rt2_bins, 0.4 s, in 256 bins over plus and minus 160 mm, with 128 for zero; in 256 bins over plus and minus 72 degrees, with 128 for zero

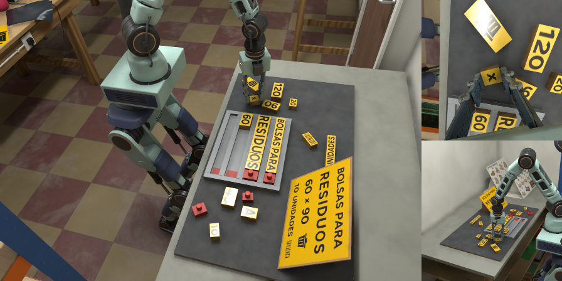R 389 80 52, 0 -1 -100, 89 45 0, 37. Base. Camera 558 -835 869, -24 61 -75, 96 28 -8

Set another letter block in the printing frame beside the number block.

0 128 72 160 129 128 109 204 128 128 128
